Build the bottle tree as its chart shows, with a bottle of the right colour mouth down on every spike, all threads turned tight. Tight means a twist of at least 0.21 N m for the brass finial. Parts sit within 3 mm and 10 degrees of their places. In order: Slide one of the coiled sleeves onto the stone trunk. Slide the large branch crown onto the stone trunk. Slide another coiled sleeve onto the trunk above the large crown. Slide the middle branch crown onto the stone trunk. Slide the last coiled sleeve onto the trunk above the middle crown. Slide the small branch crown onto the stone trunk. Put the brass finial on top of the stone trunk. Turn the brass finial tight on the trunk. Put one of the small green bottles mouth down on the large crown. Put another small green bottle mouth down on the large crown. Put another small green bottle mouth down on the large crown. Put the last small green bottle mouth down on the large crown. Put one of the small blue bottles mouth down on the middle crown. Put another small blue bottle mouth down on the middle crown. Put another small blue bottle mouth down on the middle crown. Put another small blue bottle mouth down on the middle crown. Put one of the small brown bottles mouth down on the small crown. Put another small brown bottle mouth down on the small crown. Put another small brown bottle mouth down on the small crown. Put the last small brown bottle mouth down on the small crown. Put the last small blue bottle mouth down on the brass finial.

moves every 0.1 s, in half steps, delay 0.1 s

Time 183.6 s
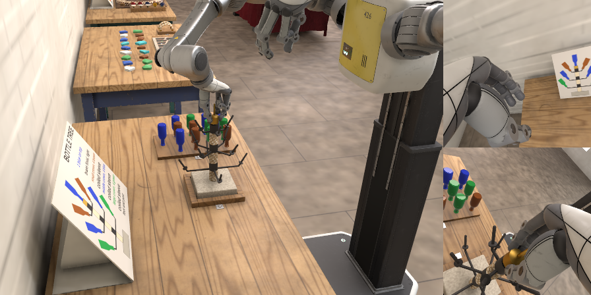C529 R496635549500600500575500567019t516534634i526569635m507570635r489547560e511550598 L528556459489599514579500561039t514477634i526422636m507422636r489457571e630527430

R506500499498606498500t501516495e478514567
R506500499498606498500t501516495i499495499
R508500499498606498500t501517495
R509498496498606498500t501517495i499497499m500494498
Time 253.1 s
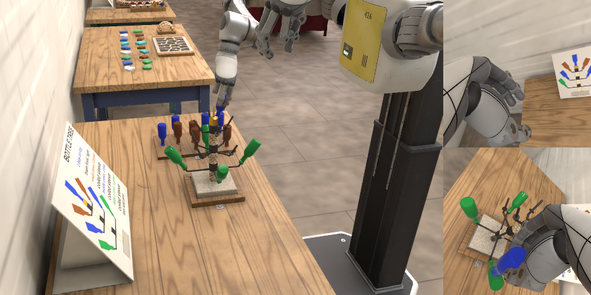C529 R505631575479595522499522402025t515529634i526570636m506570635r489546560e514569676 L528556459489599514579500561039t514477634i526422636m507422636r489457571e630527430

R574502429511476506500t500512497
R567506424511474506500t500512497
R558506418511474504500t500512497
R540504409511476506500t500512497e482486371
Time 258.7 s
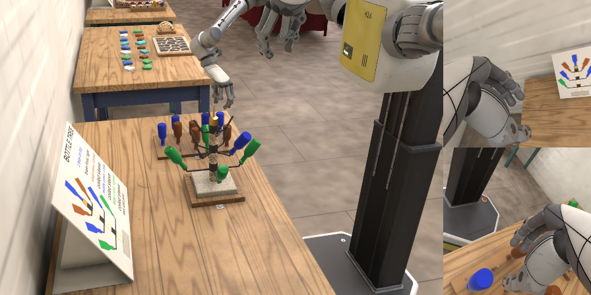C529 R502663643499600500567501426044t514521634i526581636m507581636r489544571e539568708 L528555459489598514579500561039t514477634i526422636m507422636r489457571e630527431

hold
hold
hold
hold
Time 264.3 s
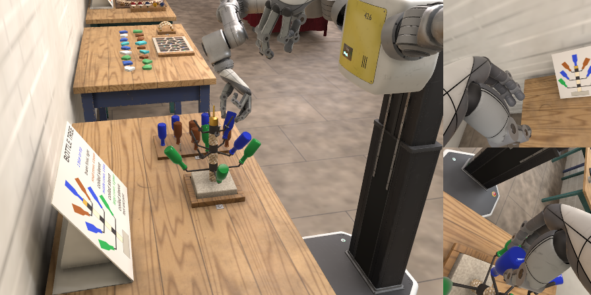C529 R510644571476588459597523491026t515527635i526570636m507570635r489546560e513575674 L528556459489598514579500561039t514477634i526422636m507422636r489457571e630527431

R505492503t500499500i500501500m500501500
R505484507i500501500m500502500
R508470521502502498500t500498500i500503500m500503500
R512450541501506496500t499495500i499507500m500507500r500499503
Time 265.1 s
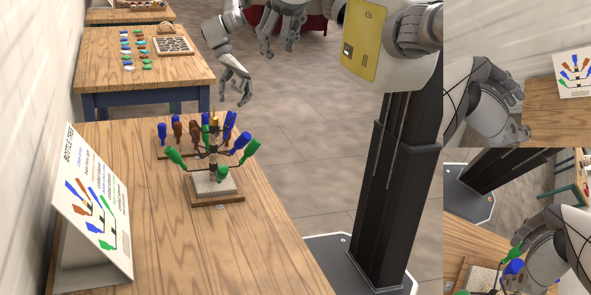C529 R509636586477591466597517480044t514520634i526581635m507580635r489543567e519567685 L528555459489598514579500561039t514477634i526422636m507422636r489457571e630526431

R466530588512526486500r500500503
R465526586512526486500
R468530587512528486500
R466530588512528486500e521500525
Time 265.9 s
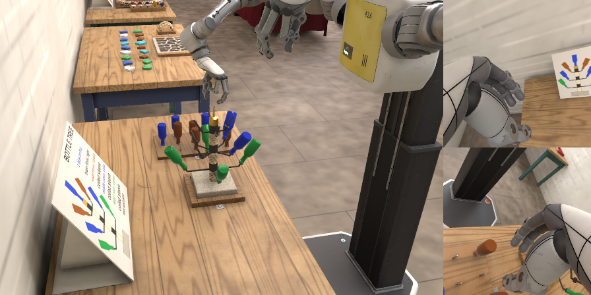C529 R494651626490599489583502444044t514521634i525581635m507581635r489543571e531567700 L528555459489598514579500561039t514477634i526422636m507422636r489457571e630527430

R470548579512526486500
R473556574512528486500
R482548554510522490500
R493522526
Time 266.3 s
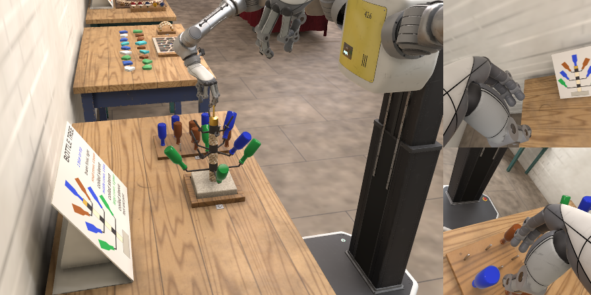C529 R487663643500600498570499428044t514521634i525581635m507581635r489543571e532571701 L528555459489599514579500561039t514477634i526422636m507422636r489457571e630527430

hold
hold
hold
hold
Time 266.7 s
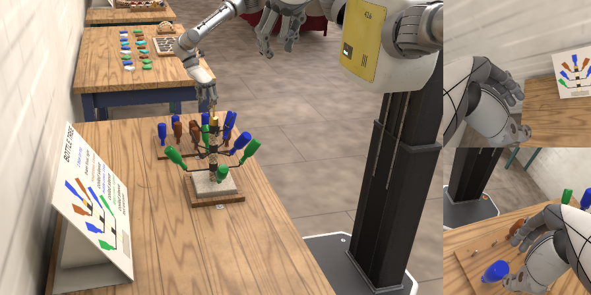C529 R487664644500600500568500427044t514521634i525581635m507581635r489543571e532573701 L528555459489599514579500561039t514477634i526422636m507422636r489457571e630527430

R500498500
hold
hold
R502498500
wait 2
R502542498
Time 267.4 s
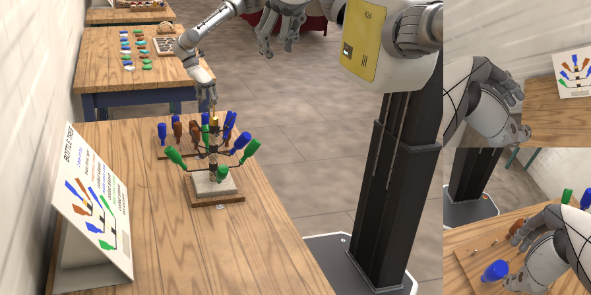C529 R487664644500600500568500427044t514521634i525581635m507581635r489543571e532573701 L528555459489599514579500561039t514477634i526422636m507422636r489457571e630527430

R502580498t500503500i500499500m500498500e483546475
R504574497t501506500i500495500m500495500
R502546500m500495500
R504520499t501505500i500495500m500495500
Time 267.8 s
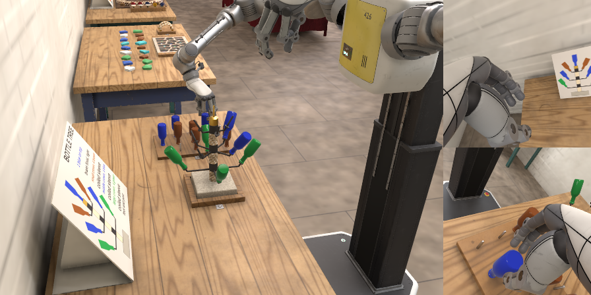C529 R487676644501600500568499427039t514523634i525579635m507578635r489543571e529580697 L528556459489599514579500561039t514477634i526422636m507422636r489457571e630527430

Rt501505500i500495500m500495500
R502498502i500495500m500495500
Rt501505500i500495500m500495500
Rt500502500i500499500m500499500
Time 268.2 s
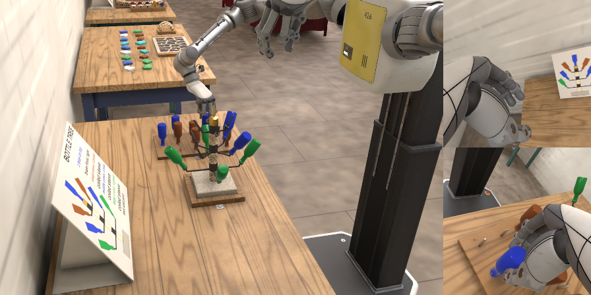C529 R487679644500600500568500427028t515528635i526573635m507572636r489543571e529582696 L528555459489598514579500561039t514477634i526422636m507422636r489457571e630527430

Rt501507498i500499499m500498499r500500499
Rt501512497i499497499m500496498r500500497
Rt501513497i499495499m500495498
Rt501512497i499494499m500494498r500500497
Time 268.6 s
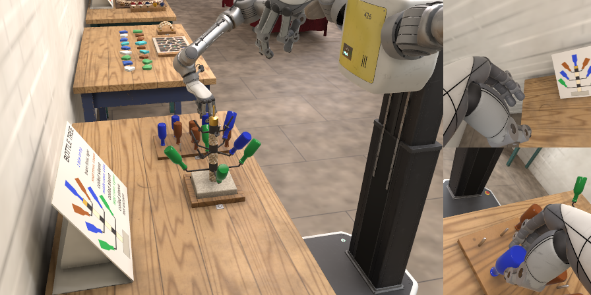C529 R487679644500600500568500427026t515530634i525573635m507572635r489543569e529582696 L528556459489599514579500561039t514477634i526422636m507422636r489457571e630527430

Rt501511497r500500497
R502480500t501511497r500500497
R502444500t501511498r500500497
R498420490499502496500t501511498r500501497
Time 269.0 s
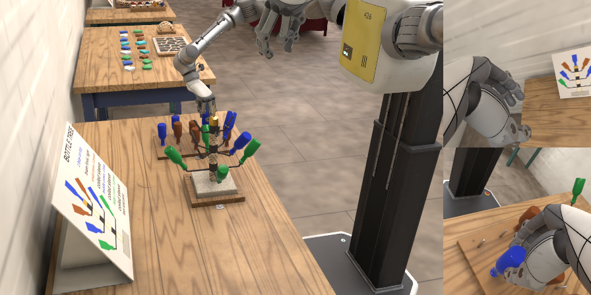C529 R487676644500600500568500427026t515530634i525573635m507572635r489543565e530581697 L528556459490599514579500561039t514477634i526422636m507422636r489457571e630527430

R494414471496504491500t501511497r500501497e486464490
R486422448493506487500t501511497
R479434429493508485500t501511497r500501498
R479444419493510483500t501511497
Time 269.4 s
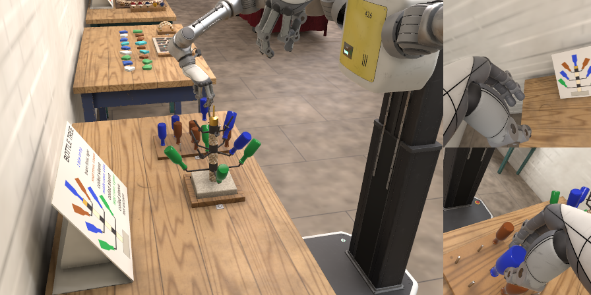C529 R485659635507600497565493425026t515530634i525573635m507572635r489544562e528573697 L528555459489599514579500561039t514477634i526422636m507422636r489457571e630527430

R478448415493510483500t501511497r500502499
R478454413491508485500t501511497e458504441
R477456411491508485500t501511498e460504436
R477460411493510485500t500511498e458510430
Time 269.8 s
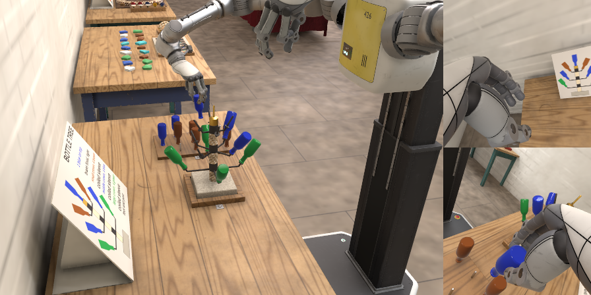C529 R480648616519598490559481421026t515530634i525573635m507572635r489546561e520573686 L528556459489599514579500561039t514477634i526422636m507422636r489457571e630527430

R475464409493510483500t500511498e464512427
R474468407491510485500t501512497e465514423
R476470407491508485500t501512497e471514420
R477472409491508485500t501512497m499494498e472516414
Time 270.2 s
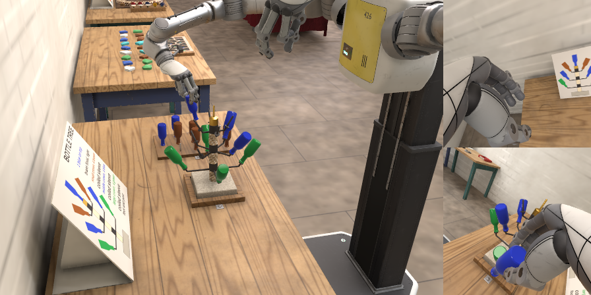C529 R474640595530594483550470419026t515530634i525572635m507571635r489546561e512575671 L528555459489599514579500561039t514477634i526422636m507422636r489457571e630527430

R476470407491510485500t500511497e475524409
R476470407493510485500t500511497e482528406
R477470411493510485500t500511497e485518401
R483476432494508489500t500511497e491506418
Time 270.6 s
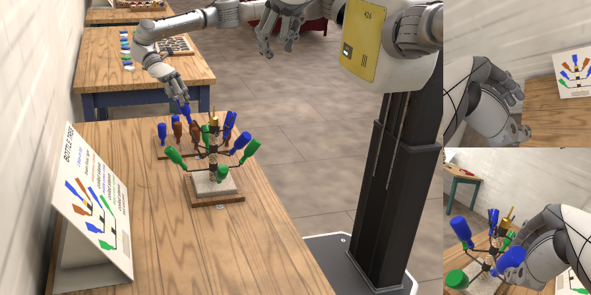C529 R469634574540588476540460418026t515530634i525572635m506571635r489546561e507579652 L528556459489599514579500561039t514477634i526422636m507422636r489457571e630527430

R494488469t500511497
Rt500511497
R503498507t500511497
Rt500511497
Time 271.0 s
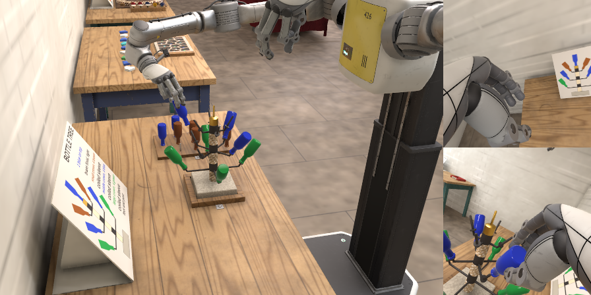C529 R467631566543586474536457417026t515530634i525572635m506571635r489546561e506580642 L528556459489598514579500561039t514477634i526422636m507422636r489457571e630527430

Rt500511497
Rt500511497
R503498504t500511497
Rt500511497
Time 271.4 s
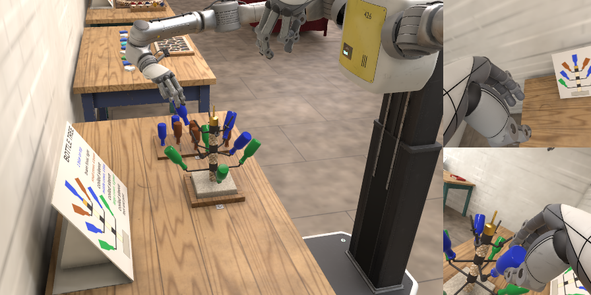C529 R467631567542587473536457417026t515530634i525572635m506571635r489546561e506580642 L528556459489598514579500561039t514477634i526422636m507422636r489457571e630527430

Rt500511497
Rt500511497
Rt500511497
R504500501498500500500t499511497
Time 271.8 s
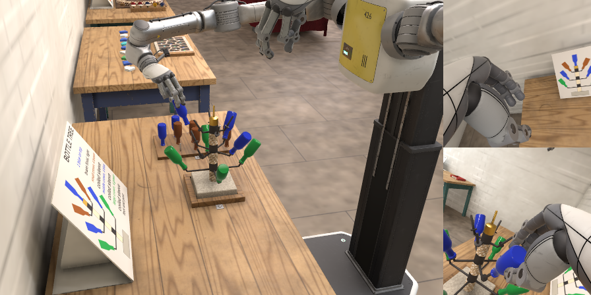C529 R467631567542587473536457417026t515530634i525572635m506571635r489546561e506580643 L528556459489598514579500561039t514477634i526422636m507422636r489457571e630527430

R508514500493500495500t499511497
R512528498490502492500t499511497e509546482
R514530497493502493500t499511497e507542484
R515526495t499511497
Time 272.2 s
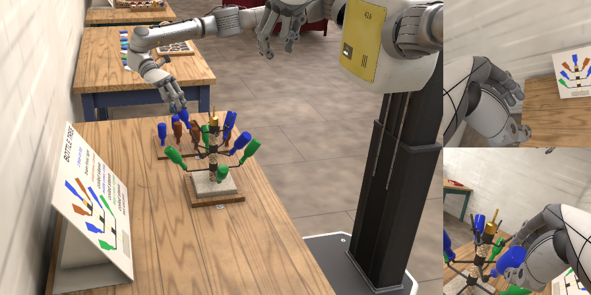C529 R469636566546583469534452419026t515530634i525572635m506571635r489546561e507585642 L528556459489598514579500561039t514477634i526422636m507422636r489457571e630527430

R519528492t499511497
R523534492t499511498
R519528492t499511498
R513520495t499511497
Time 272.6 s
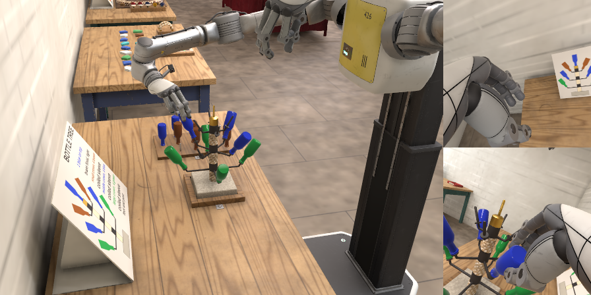C529 R472643564546583469533451420026t515530634i525572635m506571635r489546561e508590642 L528556459489598514579500561039t514477634i526422636m507422636r489457571e630527430

R508510499t499512497
Rt499512497
Rt499511497
Rt499511497
Rt499508498i500496499m500496499
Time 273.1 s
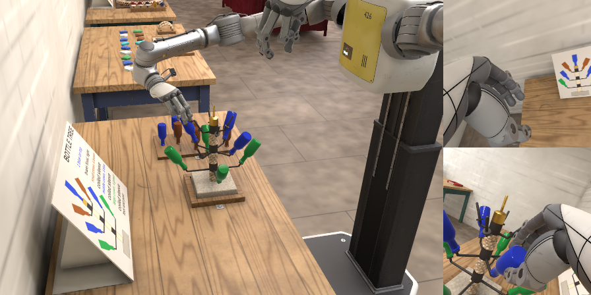C529 R473645563546583468533451420025t515530634i525572635m506571635r489546561e509592642 L528556459489598514579500561039t514477634i526422636m507422636r489457571e630527430

Rt500503500i500499500m500499500
R503498504t500499500i500501500m500501500
hold
R503496504i500501500m500501500
R497486507t500499500i500501500m500501500
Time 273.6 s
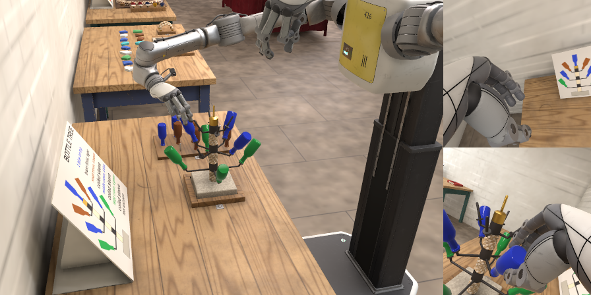C529 R473645563546583468533451420028t515528634i525573636m506572635r489546561e509592642 L528556459489598514579500561039t514477634i526422636m507422636r489457571e630527430

R488472514i500502500m500501500
R475454531503506504500t499495500i500505500m500505500r500499501
R463448554510510508500t499494500i500506500m500508500r500498505e494458532
R459474577515516514500r500497507e500460553
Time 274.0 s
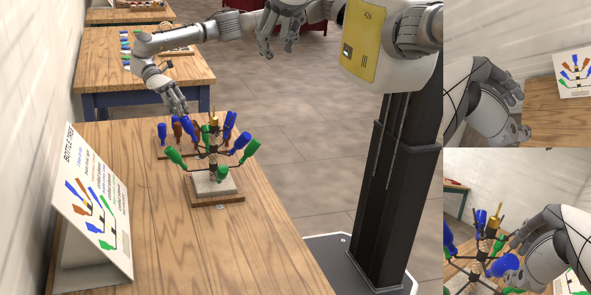C529 R468638568543585469532453418035t514525634i525577636m506576636r489546561e508589644 L528556459489598514579500561039t514477634i526422636m507422636r489457571e630527430

R464506592519522517500m500503500r500498507e507472572
R469532595522524518500r500499505e514486573
R469544593522524518500t500499500r500500503e518492564
R471550587520522519500r500500502e519498556
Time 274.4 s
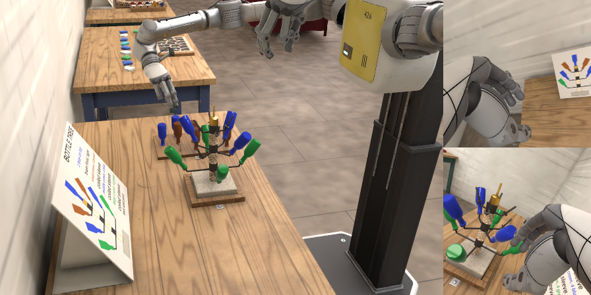C529 R459641587528593477523470407043t514521634i525580636m506581636r489543570e510582660 L528555459489598514579500561039t514477634i526422636m507422636r489457571e630527430

R473556584522522518500e519500549
R473558582522524518500e518502543
R473560582522524520500e520502541
R473560582522524520500e517502536
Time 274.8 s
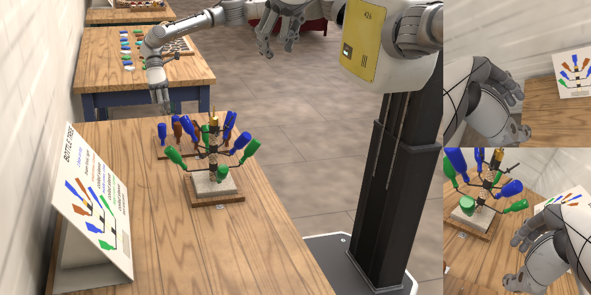C529 R452654606512599489508488401043t514521634i525580636m506581636r489543571e514581672 L528556459489598514579500561039t514477634i526422636m507422636r489457571e630527430

R474554576520522519500e515504528
R485532548512512512500e508504513
R497510515505504505500
hold
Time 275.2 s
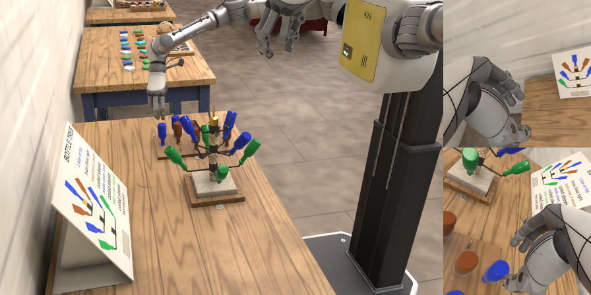C529 R446664620501600500497500400043t514521634i525580636m506581636r489543571e517582679 L528555459489599514579500561039t514477634i526422636m507422636r489457571e630527430

R502496500
hold
hold
R502540500
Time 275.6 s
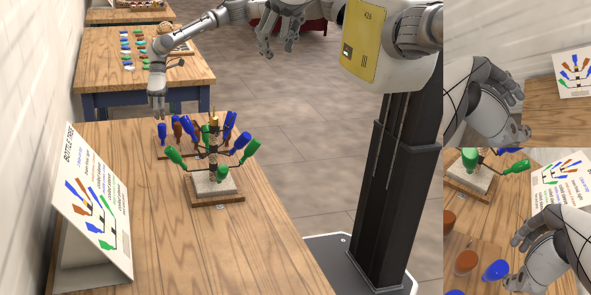C529 R446664620500600500496500400043t514521634i525580636m506581636r489543571e517581679 L528556459489599514579500561039t514477634i526422636m507422636r489457571e630527430

R502580498t500502500i500498500m500498500
R502576498t501505500i500495500m500495500
R502546500t501505500i500495500m500495500
R504522499t501505500i500494500m500495500
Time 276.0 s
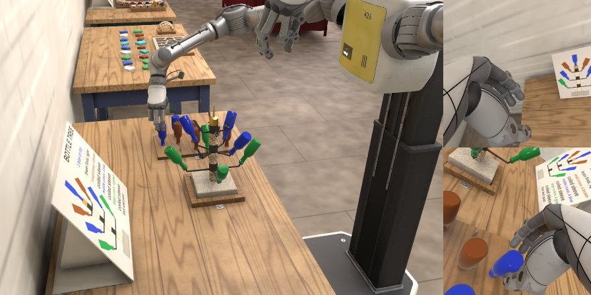C529 R446678619501600500497500400037t514524634i525577636m506577636r489543571e517590674 L528556459490599514579500561039t514477634i526422636m507422636r489457571e630527430

R504504501t501504500i500494500m500495500
Rt501504500i500494500m500495500
Rt501504500i500494500m500494500
Rt500499500i500499500m500494500
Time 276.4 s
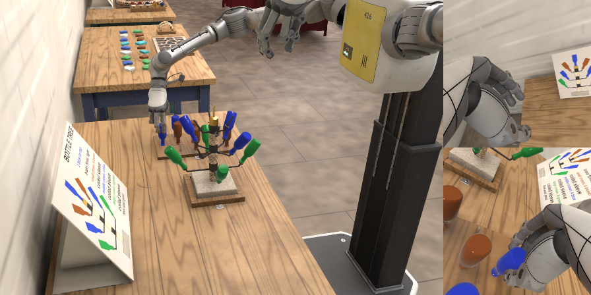C529 R446679619500600500496500400027t515527634i526571636m506572636r489543571e517592674 L528555459489598514579500561039t514477634i526422636m507422636r489457571e630527430

Rt500504499i500498499m500499499
Rt501510498i499497499m500498498r500501498
Rt501513497i499495498m500498498r500500497
R502492502t501510498i499496499r500500497
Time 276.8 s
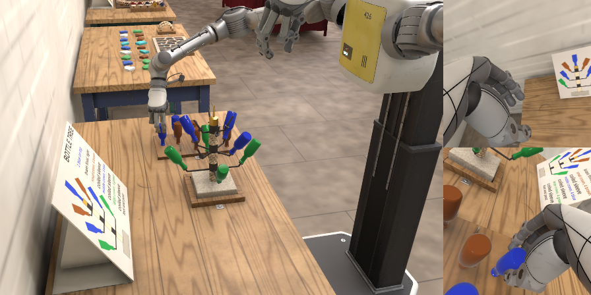C529 R446679619500600500496500400026t515528634i526570636m506571635r489544570e517592674 L528556459489599514579500561039t514477634i526422636m507422636r489457571e630527430

R502460502t501509498i499494499m500496499r500500497e495474507
R501428496t501509498r500500497e495452515
R501418471504500497500t501510498i499493498m500495498r500500497
R501428441507500495500t501511498r500501497
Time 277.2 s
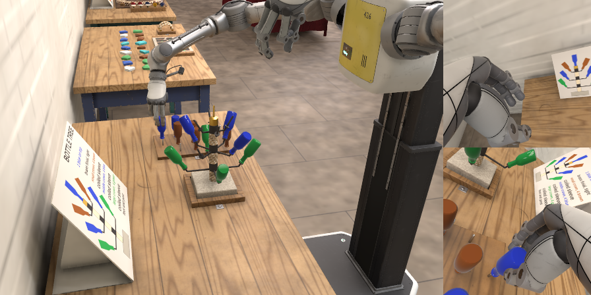C529 R446669618500600501496501400025t515528634i525570636m506571636r489543566e517586676 L528555459489599514579500561039t514477634i526422636m507422636r489457571e630527430

R503442416511500494500t501512497i499493498m500494498r500501497
R502452404511500492500t501513497r500501497e467470433
R504456400511500492500t501513497e467470423
R506458401511500494500t501512497m500495498r500501498e471474420
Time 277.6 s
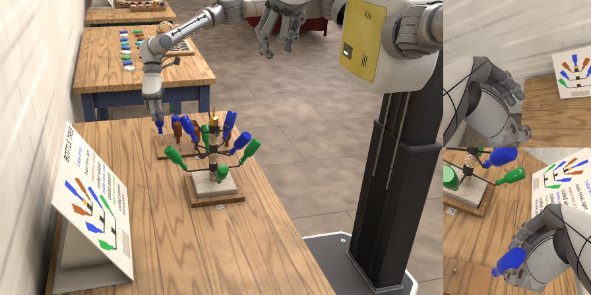C529 R446659602505600507497507400025t515528634i526570636m507570635r489545562e511578668 L528556459489599514579500561039t514477634i526422636m507422636r489457571e630527430

R510458402513500493500t501512497e474478413
R514460402511500494500t501512497r500502499e477482411
R516460401511500494500t501512497e482480406
R518460403511500494500t501512497e485480401
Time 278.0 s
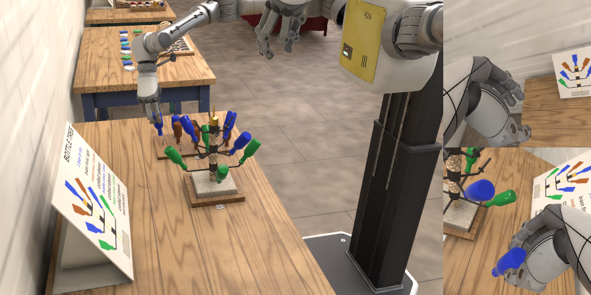C529 R449649578511598517497518402025t515528634i526570636m507570635r489546560e506572651 L528556459489599514579500561039t514477634i526422636m507422636r489457571e630527430

R521460405511500494500t501512497
R525462406511500494500t501512497
R529460407511500494500t501512497
R536462408511500494500t501512497
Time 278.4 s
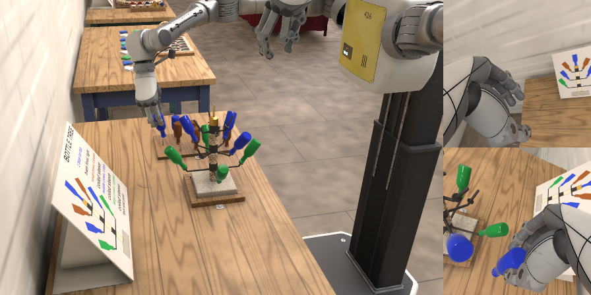C529 R453641556516595526498527404025t515529634i526570636m507570635r489547560e504567630 L528556459490599514579500561039t514477634i526422636m507422636r489457571e630527430

R542464409511500494500t501512497e516482389
R548468410511500492500t500512497
R555474414511500494500t500512497
R562480419511500494500t500512497
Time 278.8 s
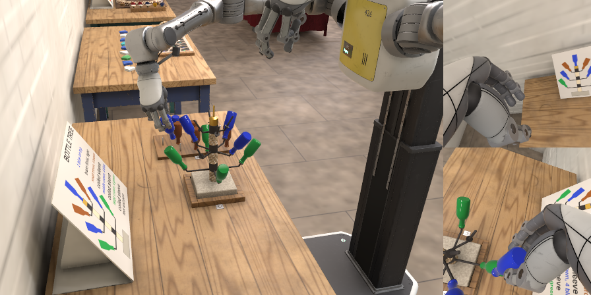C529 R463633536522591534500535406025t515529634i526570636m507570635r489547560e507563608 L528556459489599514579500561039t514477634i526422636m507422636r489457571e631526430

R569486424511500494500t500512497
R571494434511500494500t500512497
R548496463t500512497
R519496490502500498500t500512497
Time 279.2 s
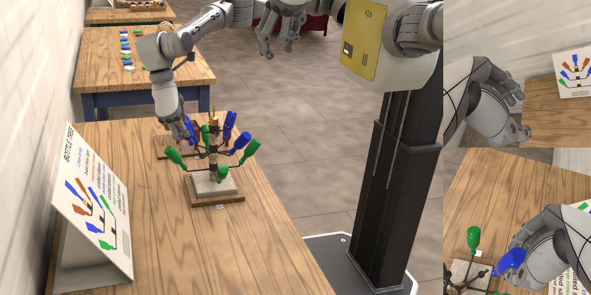C529 R477631520526587542502543410025t515529634i526570636m507570635r489547560e514563591 L528556459489598514579500561039t514477634i526422636m507422636r489457571e630526430

Rt500512497
Rt500512497
Rt500512497
Rt500512497
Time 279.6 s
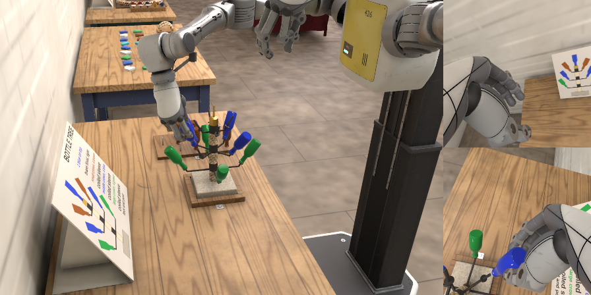C529 R477631520527587542502543410025t515529634i526570636m507570635r489547560e515563589 L528556459489599514579500561039t514477634i526422636m507422636r489457571e630526430

R507498505t500512497
R507496507t500512497
Rt500512497
Rt500512497
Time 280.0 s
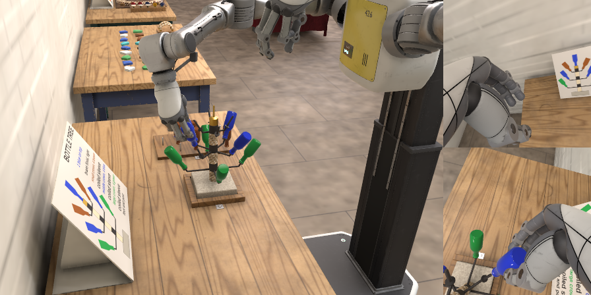C529 R478631520527587542502543410025t515529634i526570636m507570635r489547560e514563590 L528556459489598514579500561039t514477634i526422636m507422636r489457571e630526430

Rt500512497
Rt500512497
R505506507498502500500t500512497
R509520515498502498500t500512497
R510526521497502496500t500512497
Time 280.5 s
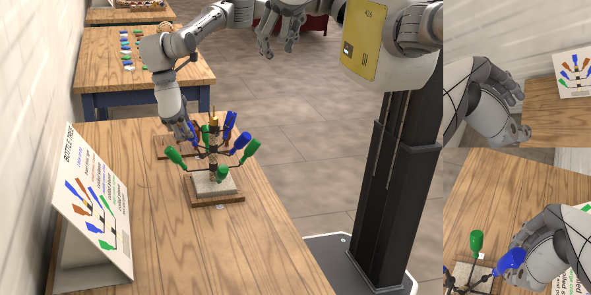C529 R478632520527587542502543410025t515529634i526570636m507570635r489547560e513563592 L528556459489598514579500561039t514477634i526422636m507422636r489457571e630526430

R510524521498502498500t500512497
R512526518t500512497
R514532520t500512497
R516532519t500512497
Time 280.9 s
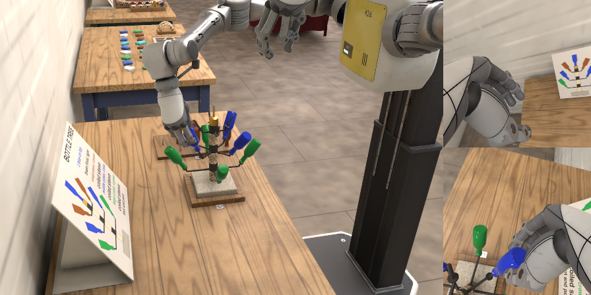C529 R480638524529587541502542409025t515529634i526570636m507570635r489547560e511567598 L528556459489598514579500561039t514477634i526422636m507422636r489457571e630526430

R513526516t500512497
R508514513t500512497
R505506507t500512497
Rt500512497
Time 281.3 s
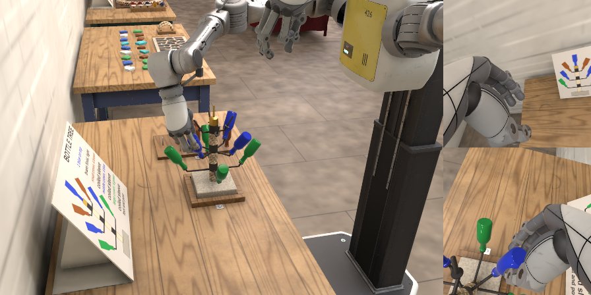C529 R482644527529587541502542409025t515529634i526570636m507570635r489547560e510570602 L528556459489598514579500561039t514477634i526422636m507422636r489457571e630526430

Rt500512497m500495499
Rt500512497
R503498504t500506499i500497499m500498499
R503496504t500499500i500499500m500500499
Ri500501500
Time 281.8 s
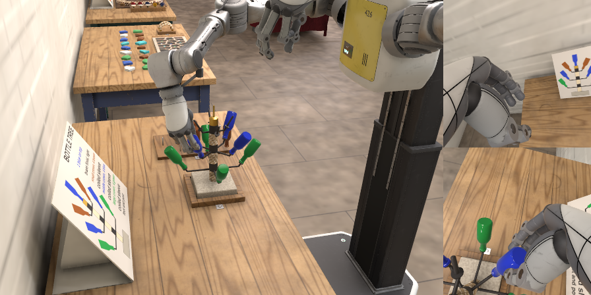C529 R482644527529587540502542409025t515528634i526570636m507570636r489547560e510570602 L528556459489598514579500561039t514477634i526422636m507422636r489457571e630526430

Rm500501500
R500492500t500500499i500501500
R497482496t500499500i500501500m500502500
R493460493498502502500t500497500i500503500m500503500e505476483
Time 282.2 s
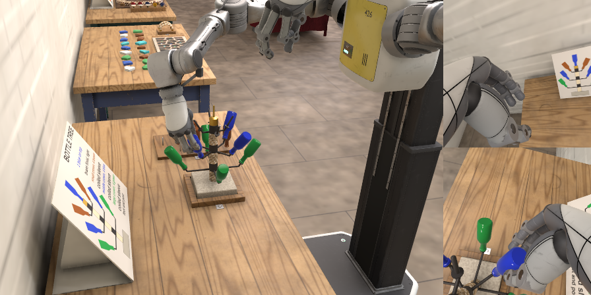C529 R482644526529587540502542409029t515527634i526571636m507572635r489547560e510570602 L528556459489598514579500561039t514477634i526422636m507422636r489457571e630526430

R487432494497506505500t499494500i500508500m500507500r500498504e500456492
R485416519495510507500t499494500i500509500m500507500r500499505 Le494502499
R493424558494516509500t499497500i500506500r500499506
R499438590492520512500r500499506e475442627
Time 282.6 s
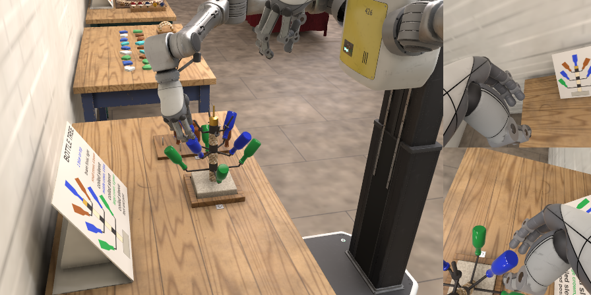C529 R479633525528588538498540409038t514523634i526577636m507577635r489546562e508561605 L528555459489598514579500561039t514477634i526422636m507422636r489457571e631525430

R501452604492522512500
R504470609492522510500r500499504
R507488611492522510500r500499502
R506506609492520512500
